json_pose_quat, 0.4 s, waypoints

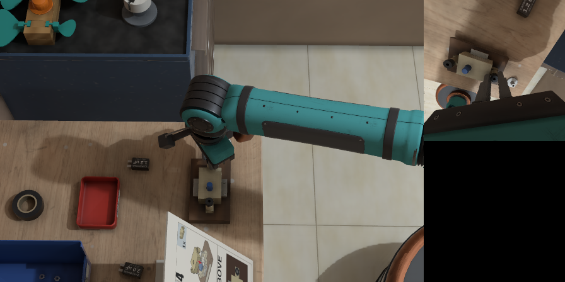R 725 -225 66, 0 0 -100, 49 -87 0, 16. Camera 719 407 1363, 0 -46 -89, -100 3 -2
{"arm": {"position": [0.725, -0.225, 0.066], "rotation": [0.001, 0.967, 0.255, 0.000], "gripper": 0.016}}

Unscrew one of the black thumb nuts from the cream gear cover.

{"arm": {"position": [0.724, -0.225, 0.066], "rotation": [0.000, 0.794, 0.608, 0.001], "gripper": 0.011}}
